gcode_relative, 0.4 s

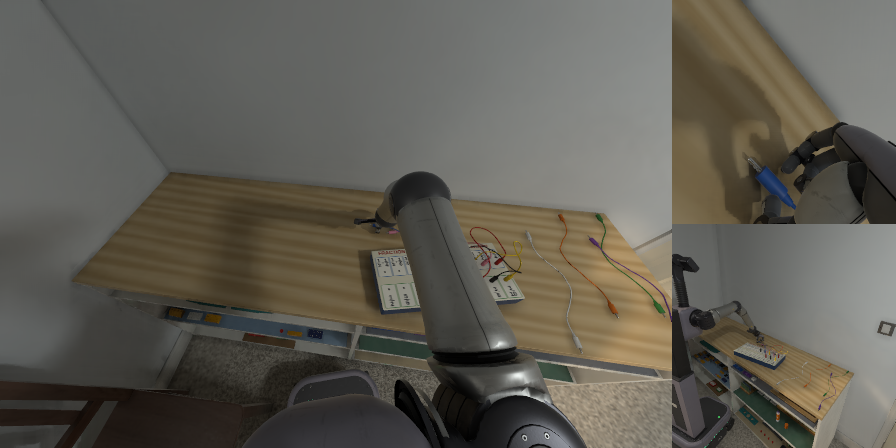R 610 -238 4, 0 0 -100, 93 -36 0, 13, tips 14 21 90, 14 57 92, 6 36 62, -8 34 55. Base. Head -8 52. Camera 126 -12 674, 61 -9 -79, -14 -99 0

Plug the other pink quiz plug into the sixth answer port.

G91 G1 X0.0 Y0.3 Z-2.6 A0.0 B0.0 C0.0 S5.7
M100 (thumb) 1.0 5.1 0.1
M100 (index) 1.0 -6.8 0.1
